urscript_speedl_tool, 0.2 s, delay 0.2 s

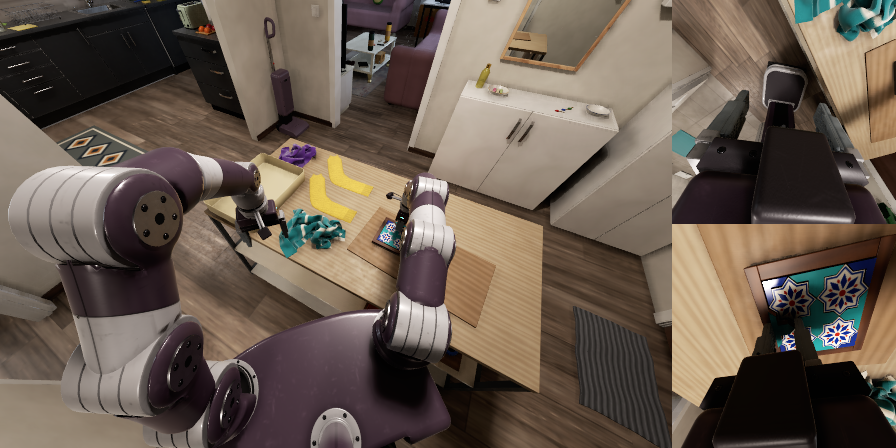R 292 823 596, -1 100 0, -52 -1 -86, 29. L -198 543 353, 0 100 0, 96 0 29, 94. Base. Camera 876, 0 81 59, 100 0 0

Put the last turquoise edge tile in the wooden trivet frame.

speedl(in_tool([-0.001, 0.000, 0.017, 0.00, 0.00, 0.00]), a=5) # right
rq_move(186) # right
speedl(in_tool([0.000, 0.000, 0.000, 0.00, 0.00, 0.00]), a=5) # left
rq_move(0) # left
set_base([0.000, 0.000, 0.00])
